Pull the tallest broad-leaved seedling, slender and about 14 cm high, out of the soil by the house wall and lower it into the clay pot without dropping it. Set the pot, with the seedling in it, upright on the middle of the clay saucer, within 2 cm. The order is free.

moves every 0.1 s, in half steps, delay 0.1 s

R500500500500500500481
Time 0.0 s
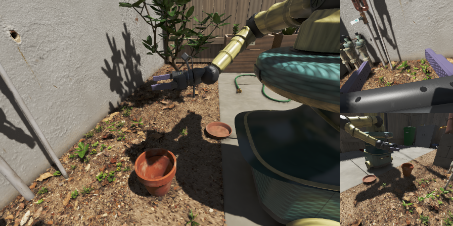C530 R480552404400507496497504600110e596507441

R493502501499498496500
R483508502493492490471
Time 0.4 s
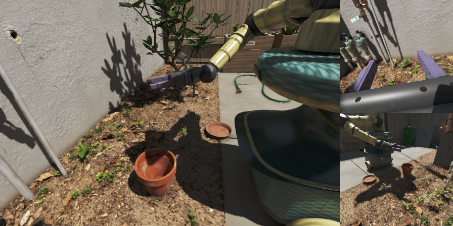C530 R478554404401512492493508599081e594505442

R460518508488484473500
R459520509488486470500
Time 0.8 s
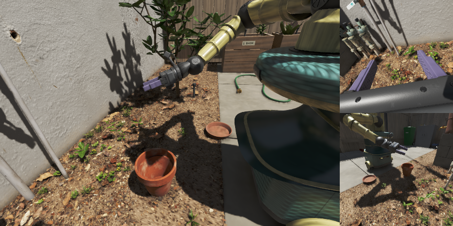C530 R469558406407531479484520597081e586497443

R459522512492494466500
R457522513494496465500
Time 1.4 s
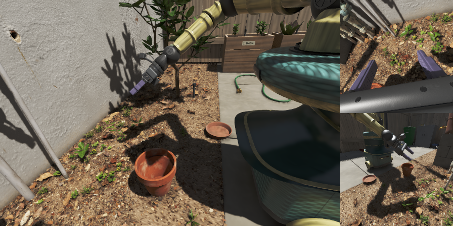C530 R455565410426561471490532594081e564485439

R453522517506512466500
R452520519509514469500
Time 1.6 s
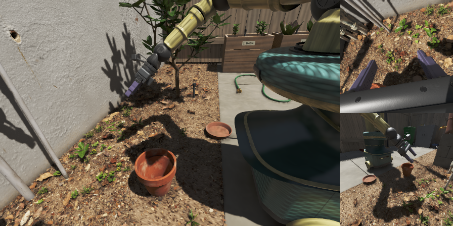C530 R450568412433570474498532595081e554479435

R453520520512518472500
R451520522513522473500e405470427
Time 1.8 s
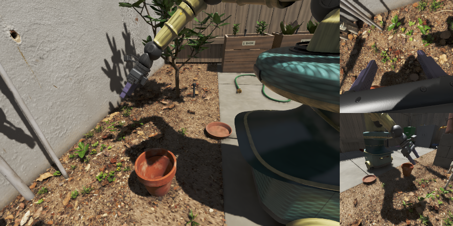C530 R445570414441578480506529596081e543474429

R451518522515524478500e407482423
R453520523517526481500e413488418
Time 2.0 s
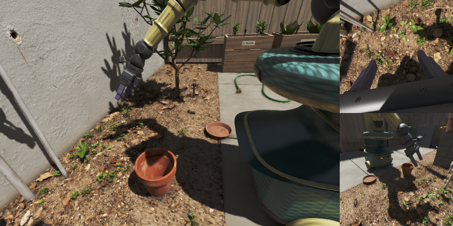C530 R440572417447584489517523596081e532471422

R451516522519526485500e418496415
R451518522519528490500e424508415
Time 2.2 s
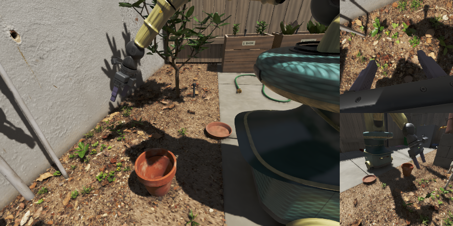C530 R435574419453588499527516595081e523470414

R454518522520530495500e430516412
R454516522521530499500e435526412
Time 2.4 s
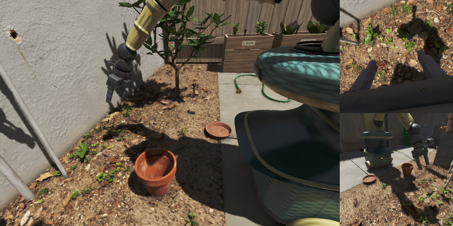C530 R429576422456589510538508592081e515471405

R454514522520530503500e446534421
R457514522518530507500
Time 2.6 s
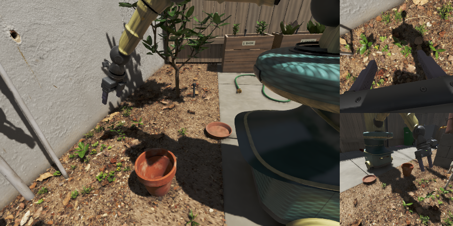C530 R424577424458588521548502588081e508474396

R463514519517526509500
R469510514514522509500
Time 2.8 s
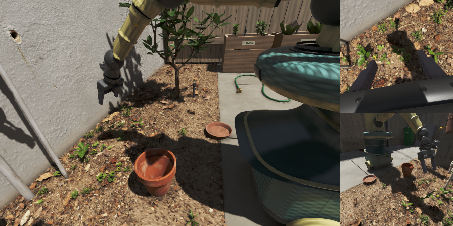C530 R420579426458585532557498582081e503478388

R481506510508514506500
hold
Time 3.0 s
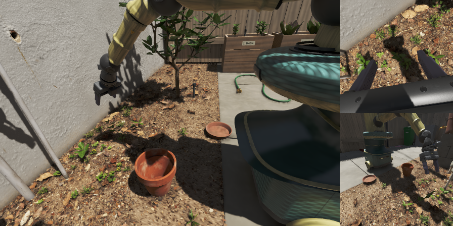C530 R417579427458582538563496578081e500482382

R500502503
hold
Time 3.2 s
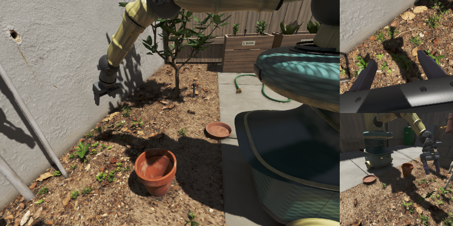C530 R416580428458582539564496577081e499484381

hold
R501504501
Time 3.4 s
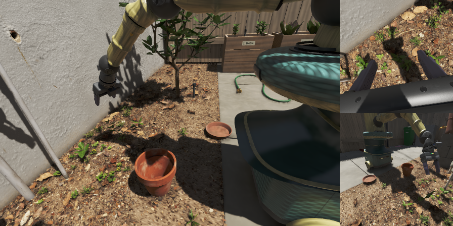C530 R416580428458582539564496577081e499484381

R501514501e500514497
R500526500e499528496
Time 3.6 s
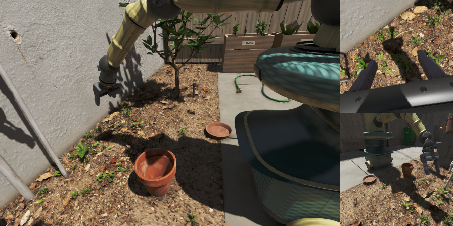C530 R416581428458582539564496577081e499485381

R500540497e499540499
R500548500e500548500
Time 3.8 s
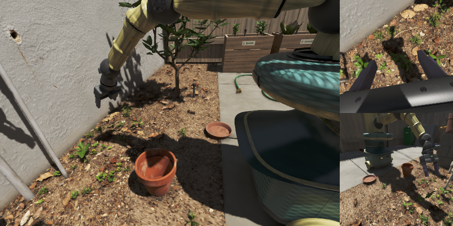C530 R416584428458582539564496577081e499488380

R501556501e500554500
R500550500e500552500
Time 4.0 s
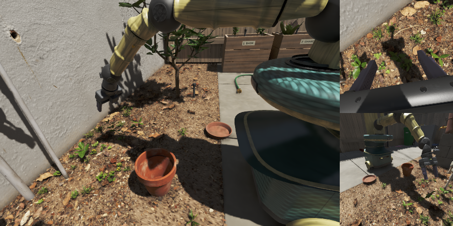C530 R416590428458582539564496577081e499493380

R500546500e500546500
R500536500e500538500
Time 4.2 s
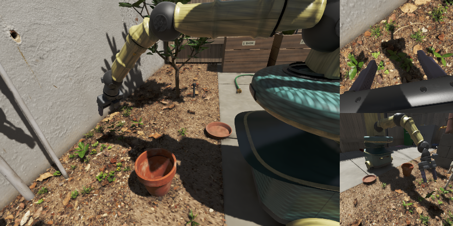C530 R416596428458582539564496577081e499499380

R500538500e500540503
R500538500e500540500
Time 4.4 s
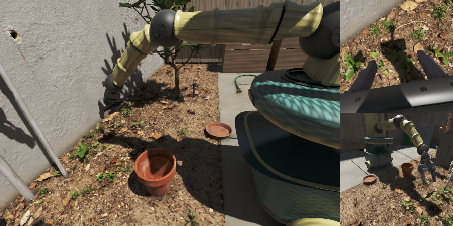C530 R416600428458582539564496577081e499503380

R500542500e500544500
R500542500e499544499
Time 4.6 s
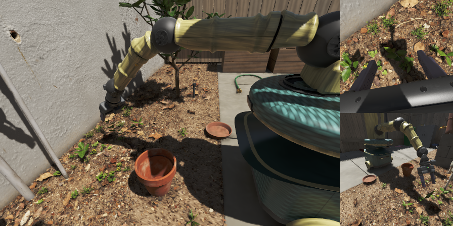C530 R416604428458582539564496577081e499508380

R500542500e500542500
R500534500e500534497
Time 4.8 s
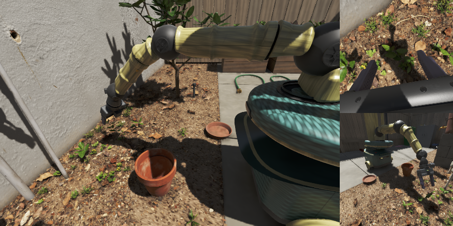C530 R416609428458582539564496577081e499512380

R500524500e500526500
Re501512501
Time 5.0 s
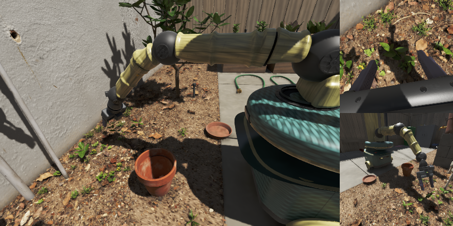C530 R416613428458582539564496577081e499516380

R500500500
hold
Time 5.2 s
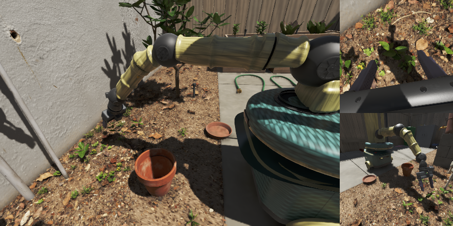C530 R416613428458582539564496577081e499518380

hold
hold
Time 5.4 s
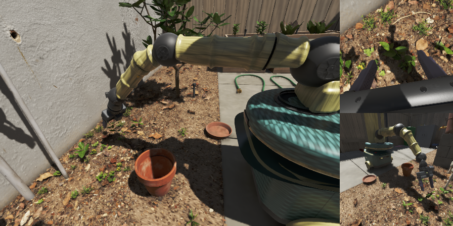C530 R416613428458582539564496577081e499518380

R493514507501502501497
R486526514501502501496
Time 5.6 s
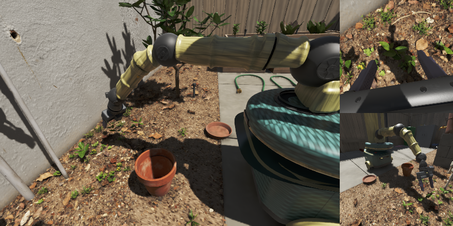C530 R416613428458582539564496577081e499518380

R483532514
R481528515501500501497
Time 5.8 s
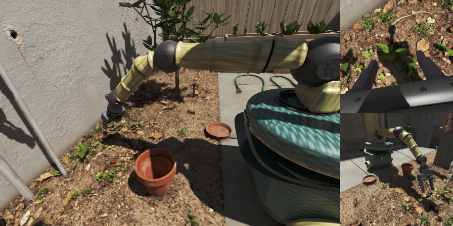C530 R414617430458582540564495576077e499523381

R480530514
R483528514501500501497
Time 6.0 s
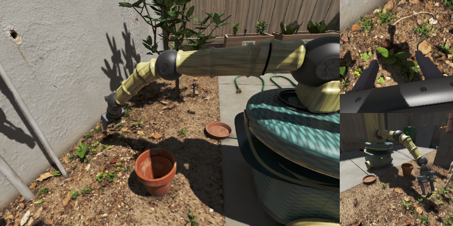C530 R412620431458581540564495576074e499530382

R490518510
hold
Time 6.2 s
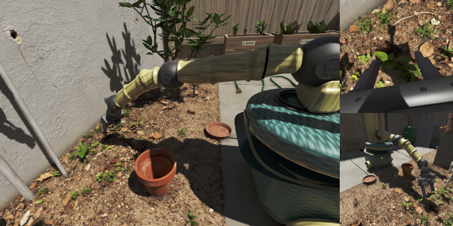C530 R411623432458581541564495576071e501539383

R499498501501500501500
R500498500501500501497
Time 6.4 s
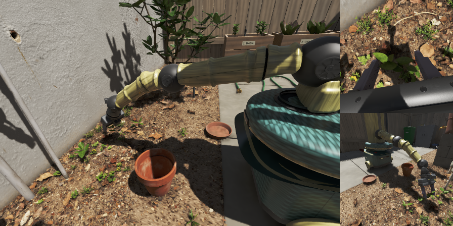C530 R410623433458581541564495576071e501541383

hold
R500500500500500500497
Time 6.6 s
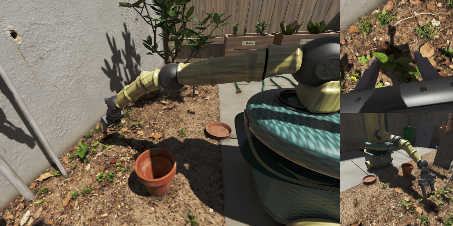C530 R410623433457580541564495576068e501541383

R500500500
R501500501500500500497
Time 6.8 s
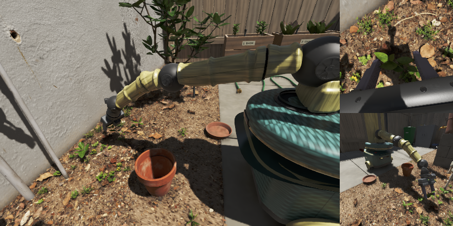C530 R410623433457580541564495576065e501541383

hold
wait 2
R501492501
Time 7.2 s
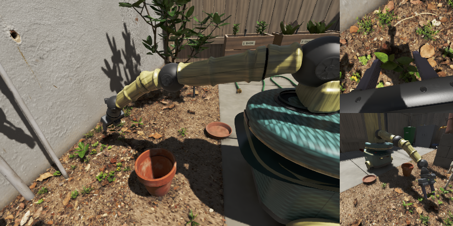C530 R410623433457580541564495577064e501541383

R501484501
R503472500
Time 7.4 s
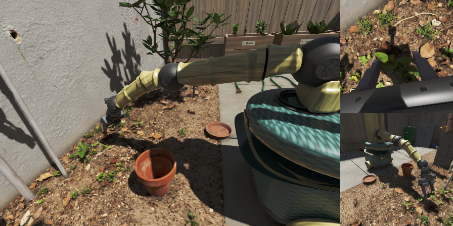C530 R410623433457580541564495577065e501540383

R503464497
R504446496
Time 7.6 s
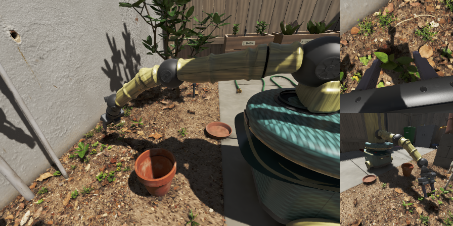C530 R411620433457580541564495576064e500536383

R507436496
R507438496
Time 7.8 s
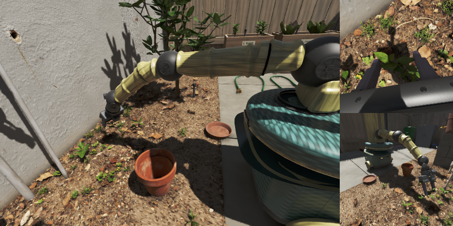C530 R411615432457580541564495576064e500528383

R506452497
R504472499
